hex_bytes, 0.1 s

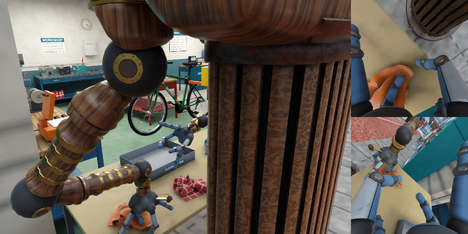R -60 512 1123, -71 31 -63, -66 0 75, 60, tips 0 -40 179, 146 0 158, 0 40 179, -143 0 160. L -150 768 860, 0 100 0, 66 0 -75, 56, tips 0 38 179, 146 0 157, 0 -37 179, -144 0 160. Base. Camera 789, -1 29 96, 100 3 0

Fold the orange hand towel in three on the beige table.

800800800800800800B0E800800800800800800800800800800800800801802809800800800B67800800800800800800800800800800800800800800800
